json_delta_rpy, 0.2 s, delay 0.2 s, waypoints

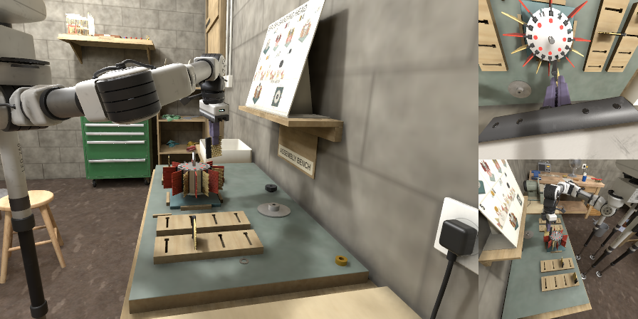R 706 128 216, 5 15 -99, -36 93 12, 2. Base. Camera 632 -762 377, 17 96 -24, 99 -16 3

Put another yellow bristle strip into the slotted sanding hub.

{"arm": {"position": {"x": -2.1, "y": 8.6, "z": -9.0}, "rotation": {"roll": 0.5, "pitch": 0.0, "yaw": 5.0}, "grip": 0.00}, "base": {"forward": -0.5, "left": 0.2, "turn_left": 0.0}}
